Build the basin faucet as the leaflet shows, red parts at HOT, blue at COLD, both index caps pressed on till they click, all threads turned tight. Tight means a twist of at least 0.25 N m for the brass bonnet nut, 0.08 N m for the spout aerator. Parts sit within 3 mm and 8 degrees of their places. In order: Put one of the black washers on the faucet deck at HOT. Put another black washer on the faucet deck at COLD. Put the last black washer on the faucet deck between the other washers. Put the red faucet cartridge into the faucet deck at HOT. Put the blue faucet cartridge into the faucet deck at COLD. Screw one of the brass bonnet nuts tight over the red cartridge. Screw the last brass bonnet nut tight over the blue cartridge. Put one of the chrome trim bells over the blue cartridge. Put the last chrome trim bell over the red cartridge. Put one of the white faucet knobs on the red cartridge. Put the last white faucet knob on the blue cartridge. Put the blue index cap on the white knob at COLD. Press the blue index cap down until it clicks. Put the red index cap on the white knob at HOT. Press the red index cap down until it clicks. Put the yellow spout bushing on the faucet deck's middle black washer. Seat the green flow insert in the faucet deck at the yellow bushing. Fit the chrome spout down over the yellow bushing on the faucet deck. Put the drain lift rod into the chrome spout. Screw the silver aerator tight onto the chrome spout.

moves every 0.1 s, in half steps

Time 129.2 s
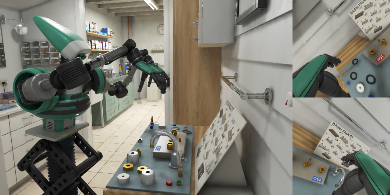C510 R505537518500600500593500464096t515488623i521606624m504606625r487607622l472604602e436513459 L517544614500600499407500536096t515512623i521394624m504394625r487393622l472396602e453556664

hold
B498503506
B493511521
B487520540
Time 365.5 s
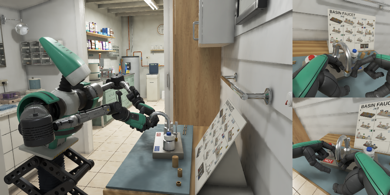C510 R490585536502571571600500498045t515516625i524576625m506577625r490540566l479539559e411556437 L498586547486571431402500519045t515483625i524423625m507423625r490459566l479461560e451542665

R517500490 L480498513
R522500489 L476498512
R526500493i500506500 L473498504i500504500
R526500504i501508500 L472500495i501506500
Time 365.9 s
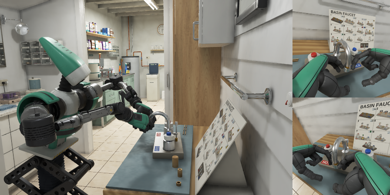C510 R494585535502571571600500498041t515516625i523569624m506577625r490540566l479539559e412556438 L494586549487571430402500518048t515483625i523417626m507423625r490459566l479461560e448544668

R526498510i501512501 L472500489i501509500
R520498508i502515502 L473500491i502510499
R512498503i503517503 L479500498i502508499
R488502480i502504501 L510502517i501500500
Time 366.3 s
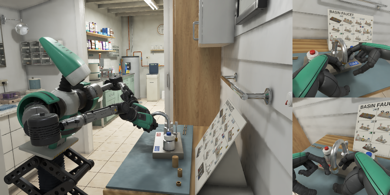C510 R498585535502571571600500498048t515517625i524582625m506577625r490540566l479539559e415557439 L490586549487571430402500519043t515483625i524427625m507423625r490459566l479461560e447544669

R464498477i500497500 L536500523i500497501
R451498498i499494500 L547498501e511484487
R457498526 L542498476i500498500
R479500530 L521500470
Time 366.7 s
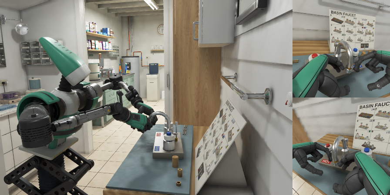C510 R490585535502571571600499498046t515516625i524578625m506577625r490540566l479539559e410557437 L497586549487571431402500519045t515483625i524424626m507423625r490459566l479461560e449542667

R502500516i500499500e514490508 L498500484
R516500498e507492503 L484498502
R517498490 L480498513
R522500489i501505500 L476500512
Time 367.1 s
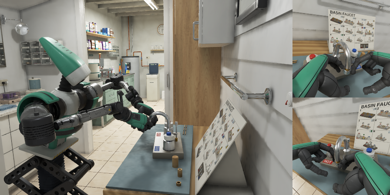C510 R491585536502571571600500498043t515516625i523572625m506577625r490540566l479539559e411556437 L496586548487571430402500519047t515483625i524420626m507423625r490459566l479461560e449543666

R526500493 L473500504i500505500
R526500504i501509501 L472500495
R525500512i502512502 L470500488i501508500
R520498508i503516503 L471502491i502510499
